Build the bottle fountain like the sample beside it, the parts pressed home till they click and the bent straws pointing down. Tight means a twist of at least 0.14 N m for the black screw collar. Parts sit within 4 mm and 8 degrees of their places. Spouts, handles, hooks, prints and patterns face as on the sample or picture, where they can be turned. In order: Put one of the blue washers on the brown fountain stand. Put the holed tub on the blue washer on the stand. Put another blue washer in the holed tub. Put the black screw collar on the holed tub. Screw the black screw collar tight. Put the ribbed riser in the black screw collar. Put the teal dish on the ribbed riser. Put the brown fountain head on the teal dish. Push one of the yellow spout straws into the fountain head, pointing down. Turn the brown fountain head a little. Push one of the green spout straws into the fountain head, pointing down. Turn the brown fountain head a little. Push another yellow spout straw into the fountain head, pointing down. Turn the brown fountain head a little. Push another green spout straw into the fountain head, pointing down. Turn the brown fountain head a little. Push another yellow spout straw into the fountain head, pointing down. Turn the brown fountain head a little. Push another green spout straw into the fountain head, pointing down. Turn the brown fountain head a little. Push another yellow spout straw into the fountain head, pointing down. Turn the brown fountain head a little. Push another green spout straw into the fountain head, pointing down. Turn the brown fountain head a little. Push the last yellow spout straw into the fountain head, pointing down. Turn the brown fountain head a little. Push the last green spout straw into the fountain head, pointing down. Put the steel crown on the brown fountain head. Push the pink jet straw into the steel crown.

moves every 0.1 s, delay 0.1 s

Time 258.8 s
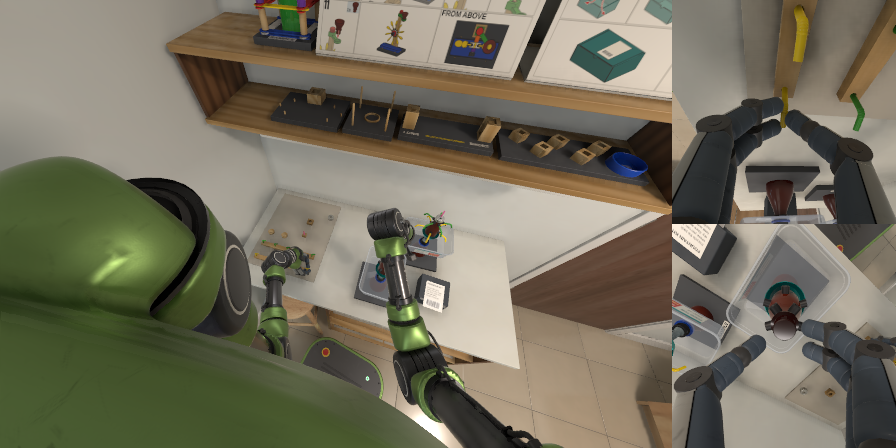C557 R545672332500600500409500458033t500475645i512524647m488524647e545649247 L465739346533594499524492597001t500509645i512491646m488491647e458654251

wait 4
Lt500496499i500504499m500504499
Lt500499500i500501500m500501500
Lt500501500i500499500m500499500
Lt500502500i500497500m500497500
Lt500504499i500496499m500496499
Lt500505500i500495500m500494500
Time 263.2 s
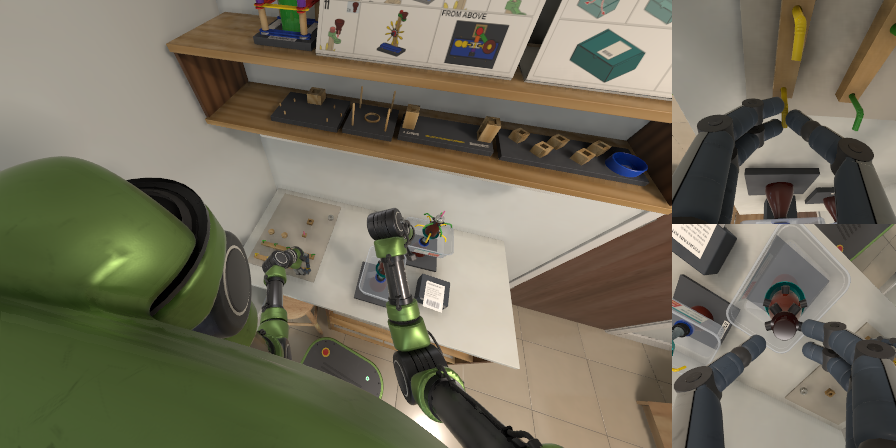C557 R545672332500600500409500458033t500475645i512524647m488524647e545649247 L465739346531595500524492597001t500510645i512491647m488493647e458654251

hold
Li500507497
hold
hold
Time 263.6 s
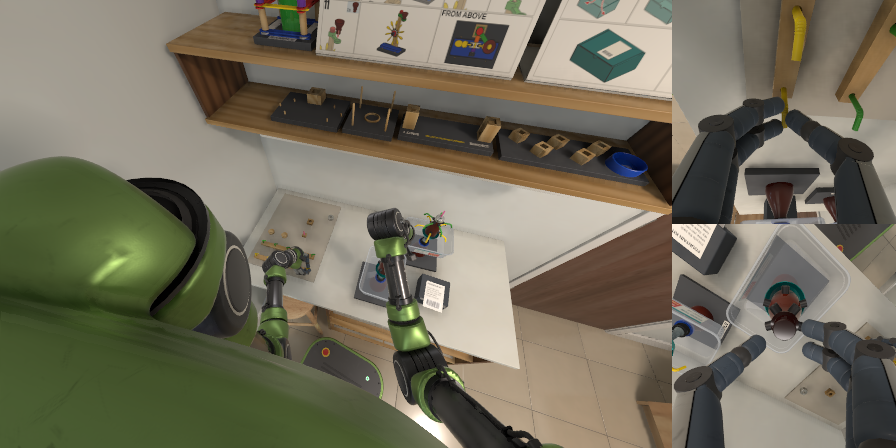C557 R545672332500600500409500458033t500475645i512524647m488524647e545649247 L465739346531595500524492597001t500510645i512492647m488493647e458654251

R501502498 L500496499
R501506498 L500493499
R501512498 L501489499
R501516497501499500500 L501486498
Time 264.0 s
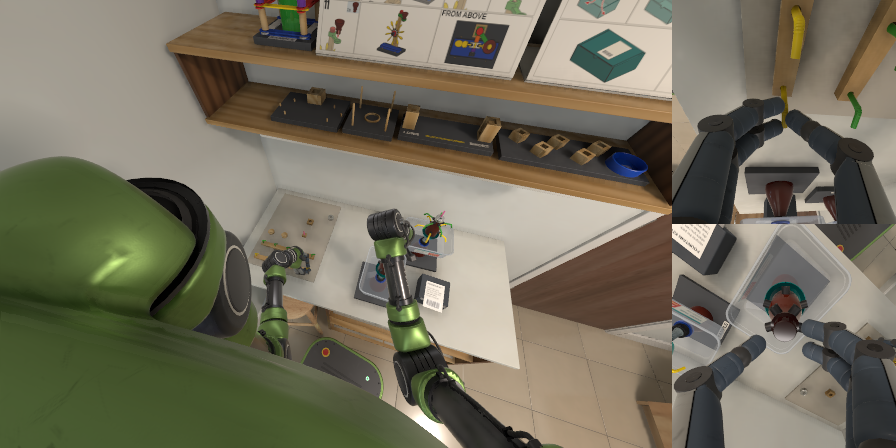C557 R545674332500600500409500458033t500475645i512524647m488524647e545649246 L465738346531595500524492597001t500510645i512492646m488493647e458654250

R501516497 L501484499500501501500
R501513497t500504500i500496500m500496500 L502483498501503501500
R501508498t500505500i500495500m500495500 L505478499503507502500
R500504499500500501500i500495500m500495500 L510474499504513502500
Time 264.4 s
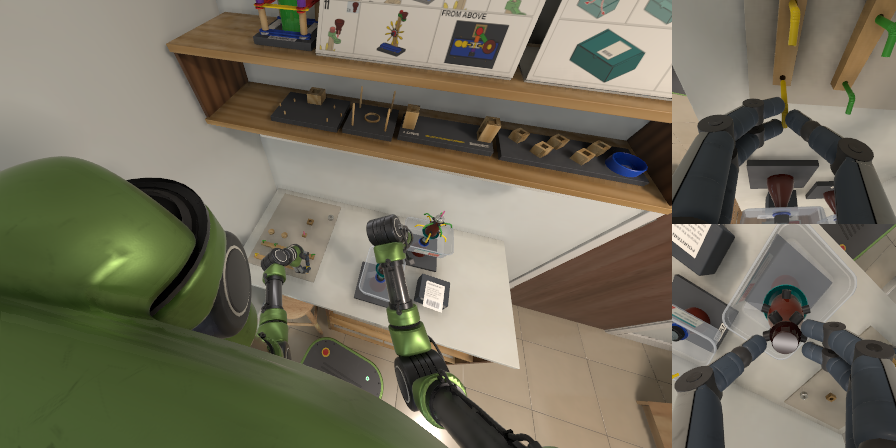C557 R546679332500600500409500458030t500476645i512523647m488523647e546650244 L465733346530595500526492596001t500510645i512492646m488493647e458653249

R500501499t500505500i500495500m500495500 L518472500507521504500
Rt500505500i500495500m500495500 L526474500510527504500
Rt500505500i500495500m500495500 L535477499513532504500
Rt500499500i500495500m500498500 L541479498514534504500
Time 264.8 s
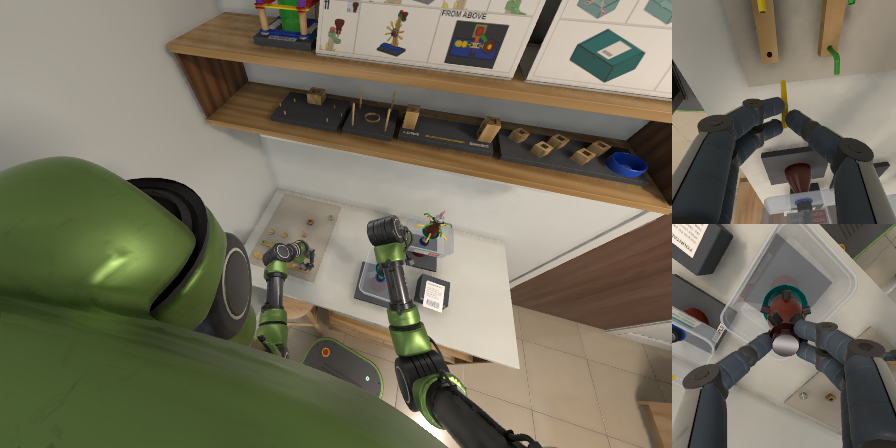C557 R546679332499600500409500458019t500481646i512517647m488518647e546650244 L471724347526596502548486587001t500510645i512492646m488493647e458653247

R500500498t500505499i500497499m500496499 L546481497516534503500
R500501499t500514494i500491496m500490496 L548483496517533503500
Rt500522489i500485493m500484493 L549483494519533502500
Rt500523489i500483493m500482493 L548483493521532502500
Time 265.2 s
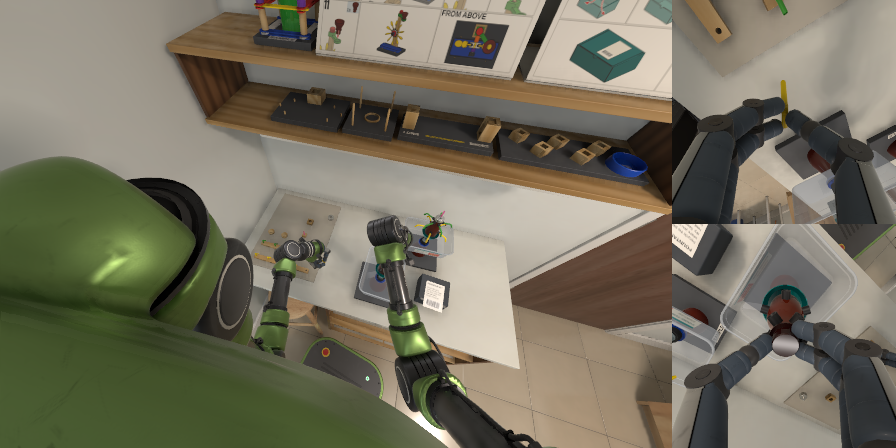C557 R546679332499600500409500458016t500483645i512515646m488516646e546650244 L486719346524597509577475559001t500510645i512492646m488493647e454653246

Ri500483493m500482493 L546482491523531502500
L543481489524530502500
L540481486525529502500
L537480483525529501500
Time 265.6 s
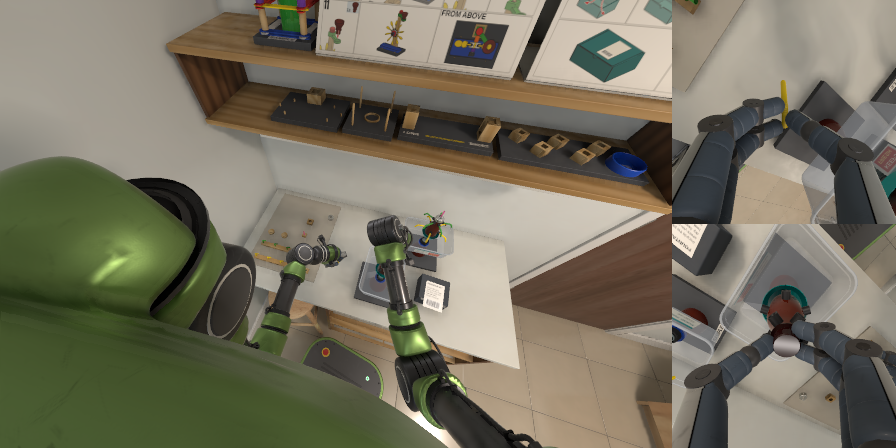C557 R545680332499600500409499458015t500484644i512516646m488516646e546650244 L500713344527593525592468522001t500510645i512492646m488493647e450652244

L533480479526528501500
L530481475526528501500
L526481471527527500500
L523482468527527499500
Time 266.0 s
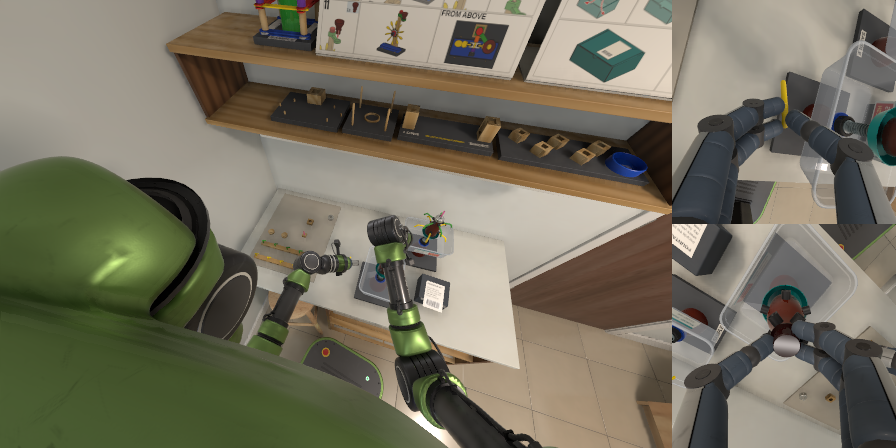C557 R545680332499600500409499458015t500484644i512516646m488516646e546650244 L511707338535584541594469482001t500510645i512492646m488493647e445651239

L520484464527527499500
L517486462527528498500
L515489462527528497500
L514491464527528496500
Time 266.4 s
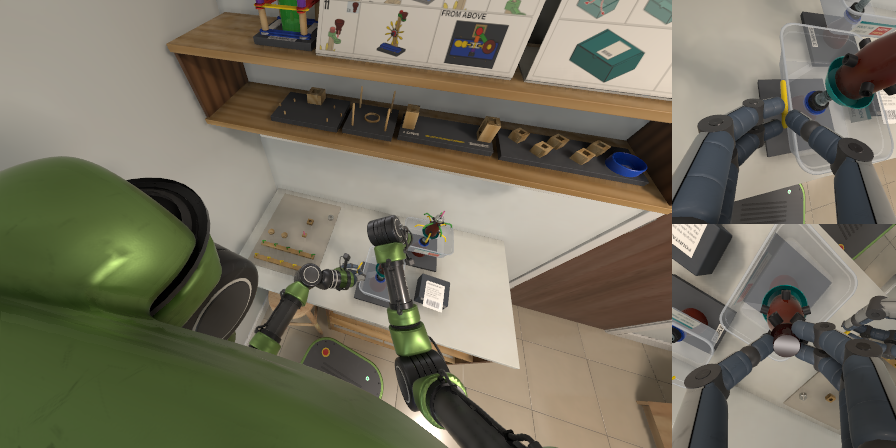C557 R545680332499600500409499458015t500484644i512516646m488516646e546650244 L518701327550569551582479447001t500510645i512492646m488493647e438647233

L514494470526527494500
L514496477525525493500
L513498487521520494500
L513499496517515495500
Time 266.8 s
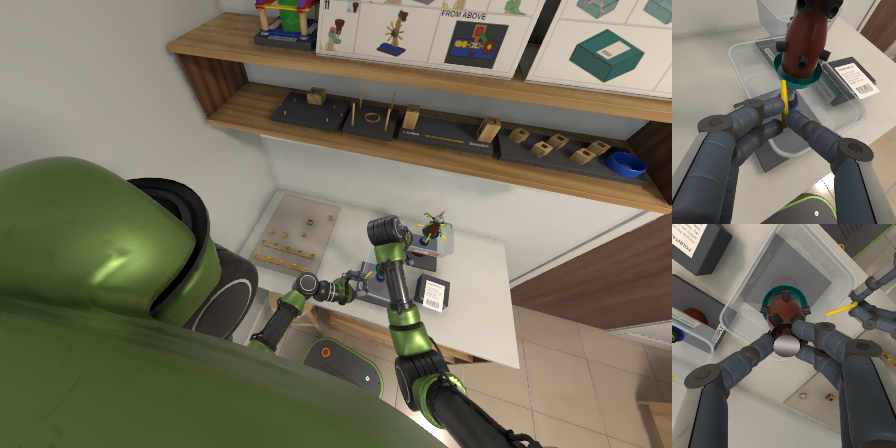C557 R546680332499600500409499458015t500484644i512516646m488516646e546650244 L523699318569551551562494422000t500510645i512492646m488493647e436646230

L511499501511510496500
L509500503506506498500
hold
L503499501
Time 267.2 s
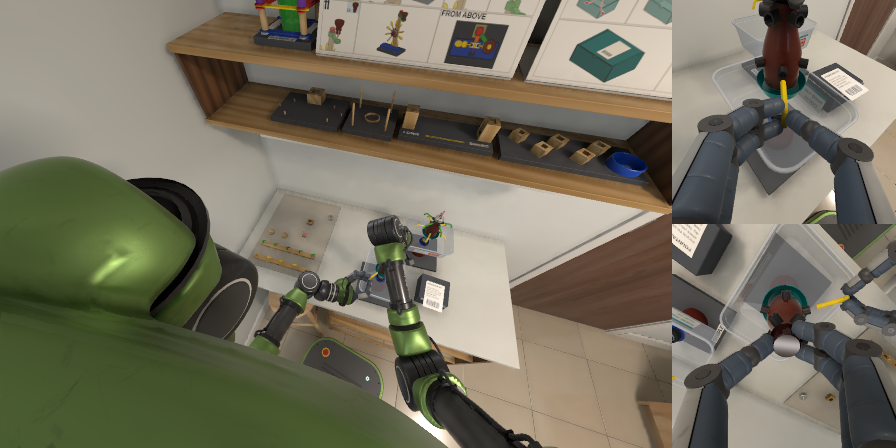C557 R546680332499600500409499458015t500484644i512516646m488516646e546650244 L527699318577541549553502415000t500510645i512492646m488493647e438647232

hold
hold
hold
L501500500502500498500
L502501501504500497500
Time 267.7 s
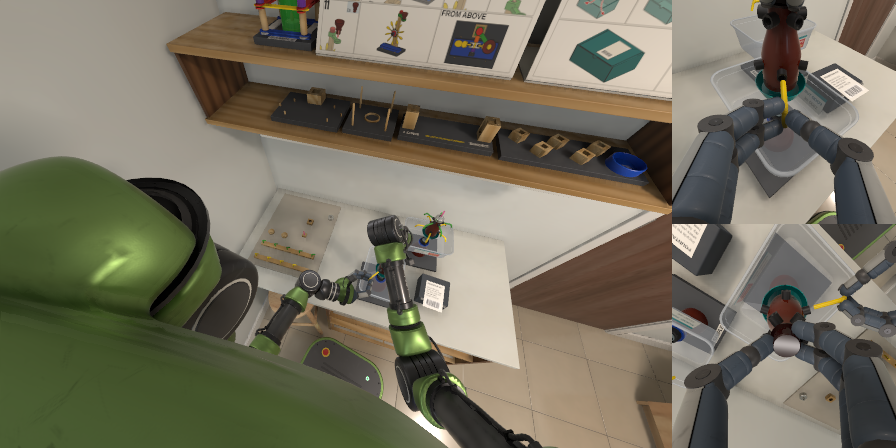C557 R546680332499600500409499458015t500484644i512516646m488516646e546650244 L527699318577541548552502415000t500510645i512492646m488493647e438647233

L503501502504499497500
L503500502
L504500502
L504499502
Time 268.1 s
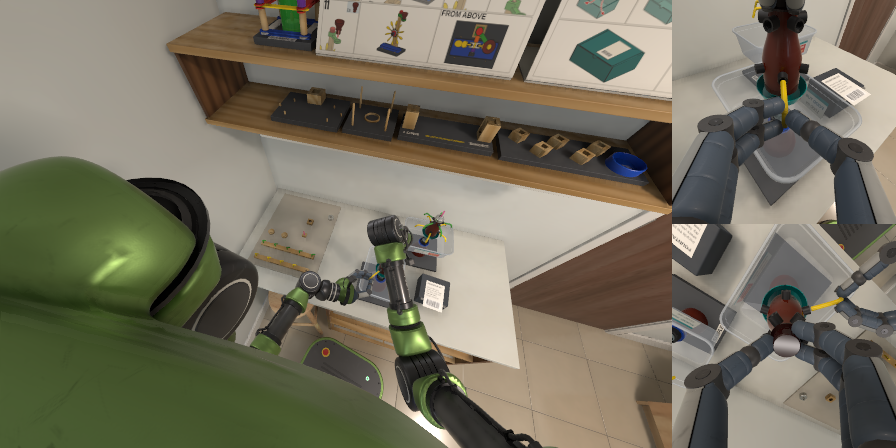C557 R546680332499600500409499458015t500484644i512516646m488516646e546650244 L528699319578537550553504415000t500510645i512492646m488493647e438648234

Rt500520491i500482492m500482492
hold
hold
Li500506498m500508497
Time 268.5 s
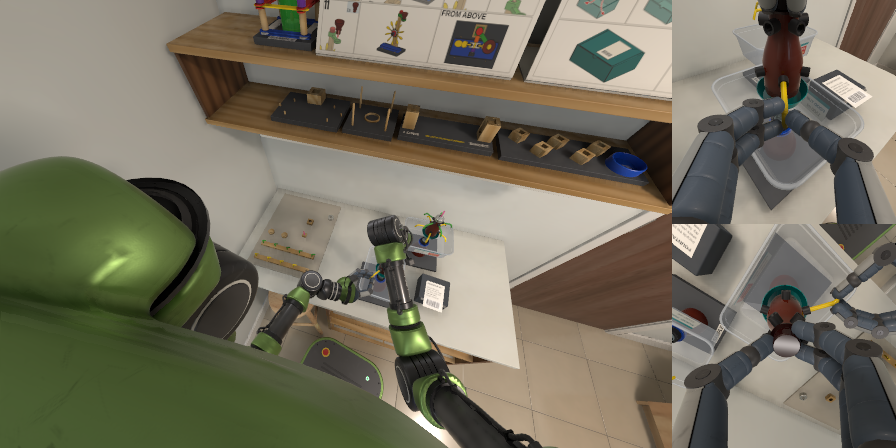C557 R546680332499600500409499458015t500484644i512515646m488516646e546650244 L529699320578537551553504415000t500510645i512492646m488493647e438648235

hold
hold
L501500500
L502500500
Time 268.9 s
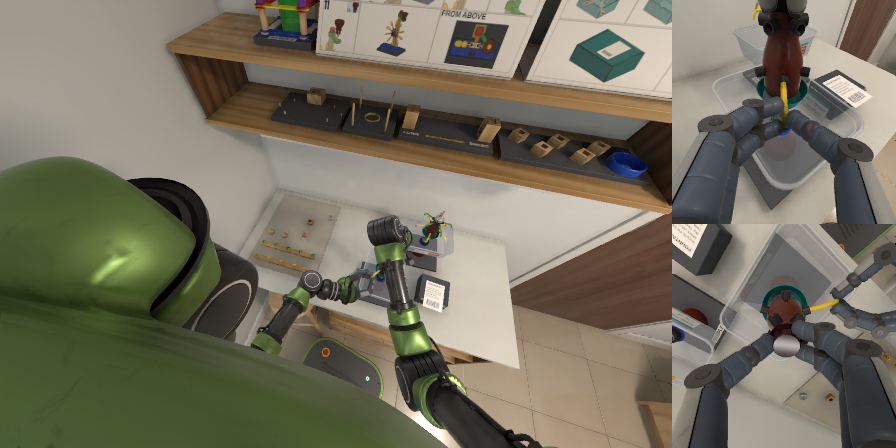C557 R546680332499600500409499458015t500484644i512515646m488516646e546650244 L529699320578537551553504415000t500510645i512491647m488493647e438648235

L504500501
L505500502501501500500
L505500503
hold
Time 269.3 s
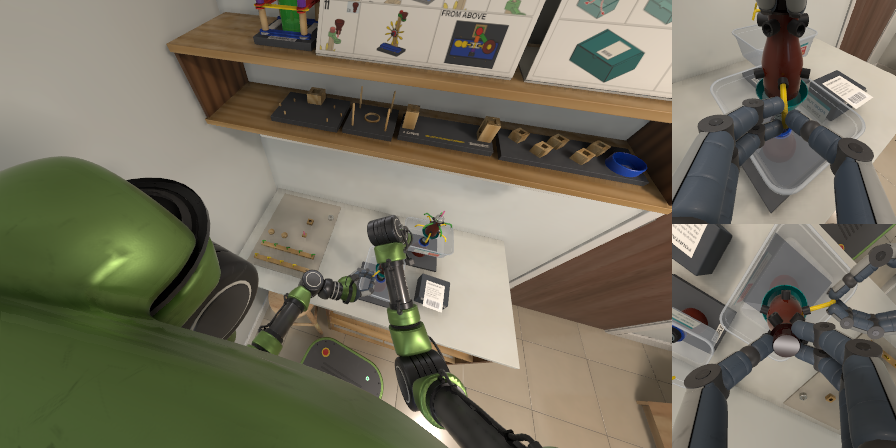C557 R546680332499600500409499458015t500484644i512515646m488516646e546650244 L530699321578537550553504415000t500510645i512491647m488493647e438648236

L503499502
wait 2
L504499502t500488495i500510496m500510495
L505499503t500485493i500513494m500513494
Lt500484493
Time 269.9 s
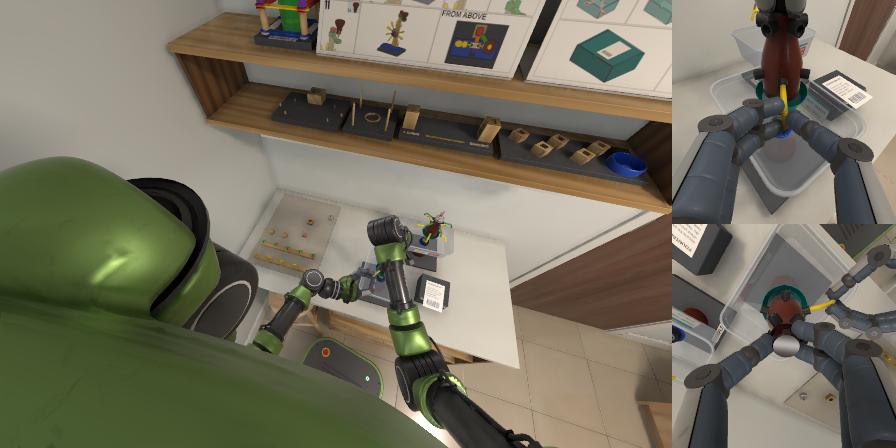C557 R546680332499600500409499458015t500484644i512515646m488515646e546650244 L531699321578537550552504415000t500510645i512492646m488494646e439649237

L505499504
Lm500513494
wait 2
L502499500
L500500498t500488495i500509497m500510496
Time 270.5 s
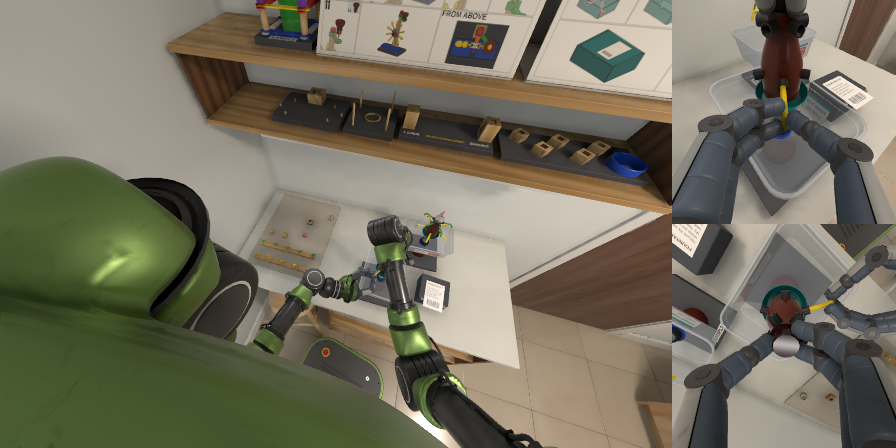C557 R546680332500600500409500458015t500484644i512515646m488515646e546650244 L531699321578537550552504415000t500510645i512493646m488494646e439649237

L499500498t500496499i500503499m500503499
L500500499t500501500i500499500m500499500
R501500499 Lt500502500i500498500m500498500
Lt500503500i500497500m500497500
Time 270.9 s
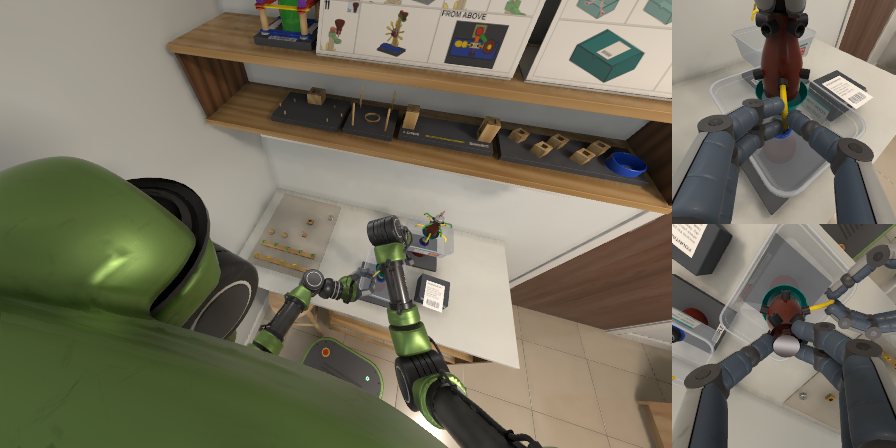C557 R546680332499600500409499458015t500484644i512515646m488515646e546650244 L530699321578537550552505415001t500511645i512491647m488493647e439649237

Lt500504500i500496500m500496500
Lt500506500i500494500m500493500
Lt500504500
Lt500502500m500495500
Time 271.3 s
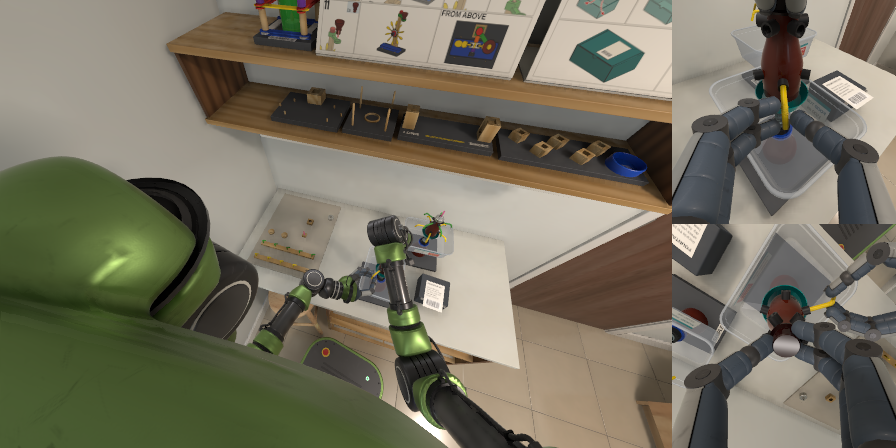C557 R546680332499600500409499458015t500484644i512515646m488516646e546650244 L531699321578537550552505415010t500515645i512487646m488489646e439649237

hold
hold
L498499497
L495498496500499500500
L491497493498497500500
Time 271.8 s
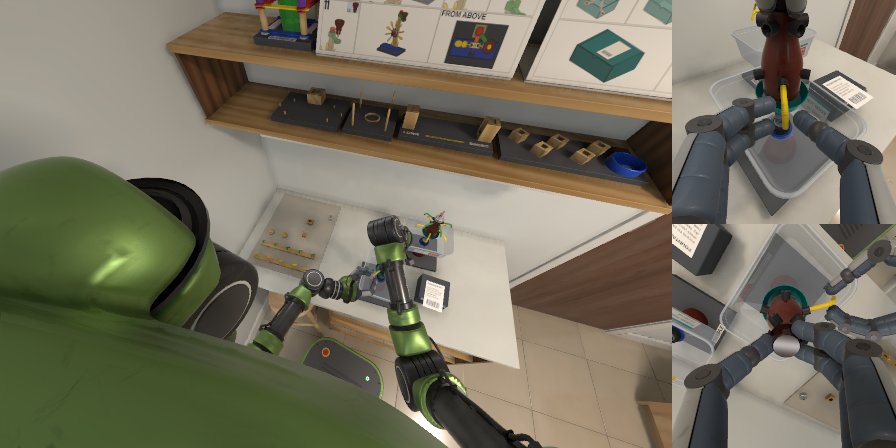C557 R546680332499600500409499458015t500484644i512515646m488516646e546650244 L530699321578537550552505415016t500517645i512484647m488484647e439649237

R500500499500499499500 L488496492496495501500
R500500499501493499500 L486496494491490502500
R500500499501485499500 L486497499486486503500
R501500498501480499500 L487499509481480504500
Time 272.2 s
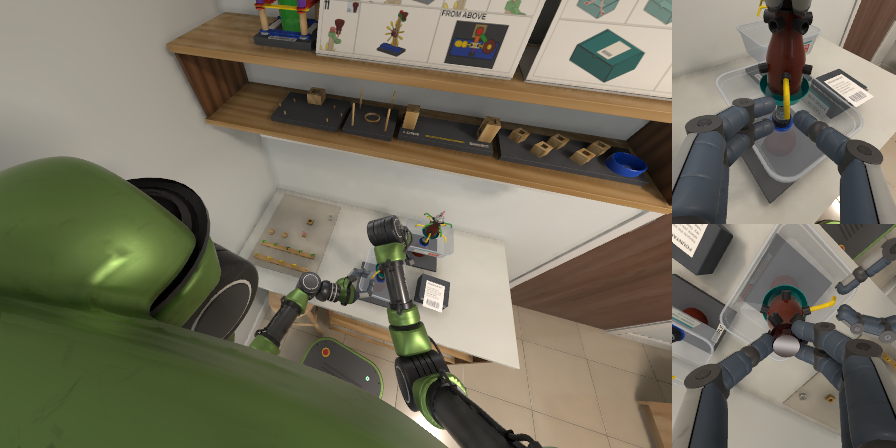C557 R546680332500600500410500456015t500484644i512515646m488515646e546650244 L527698319575540553557501418016t500517645i512484647m488484647e437647233

R501500498500477499500 L489502518479476504500
R501500499500476500500 L490505529477474504500
R500500500500475500500 L490508536477473503500
R500500500500476500500 L489511540477472502500
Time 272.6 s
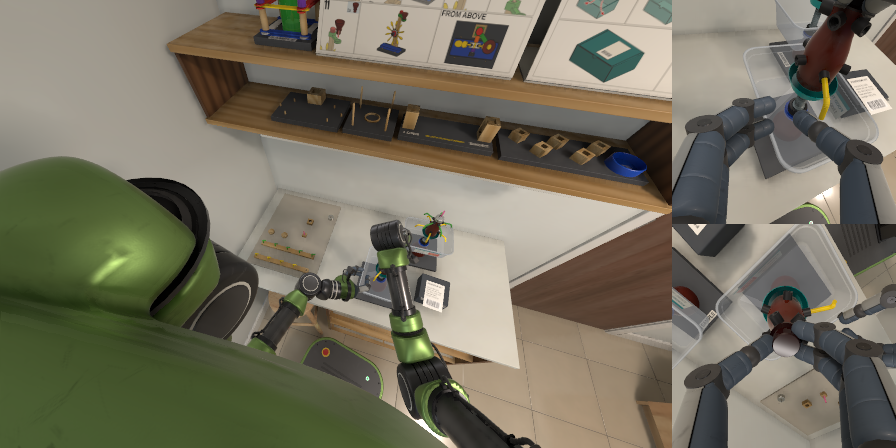C557 R546680332500600500423500436015t500484644i512516646m488515646e547651241 L523699324560555558575488435016t500517645i512484647m488484647e435646232

R500500500501476500500 L487513542477472501500
R500500499501476500500 L484514542477472500500
R500500499501477499500 L481515541476472499500
R500500499501483499500 L477517537476472498500
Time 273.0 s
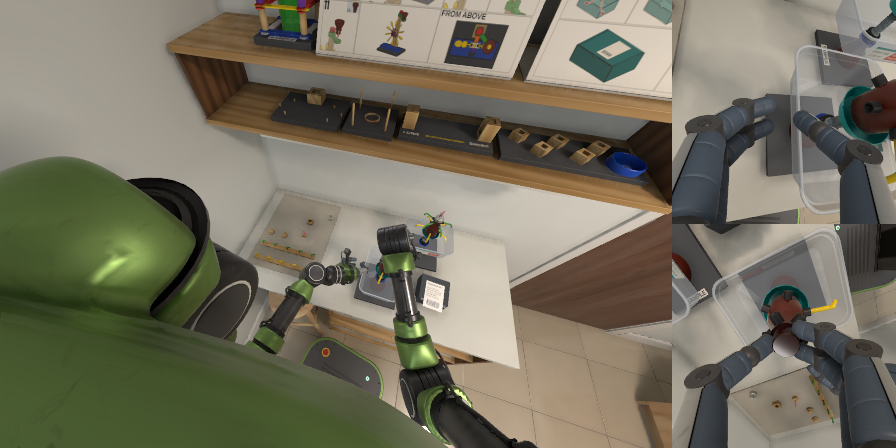C557 R545680332500600500443500418015t500484644i512516646m488515646e548652237 L518704338541572557591476466016t500517645i512484647m488484647e440649238

L474519534476472498500
L469520531476472497500
L466521528476472496500
R501500499500499500500 L461522524477472495500
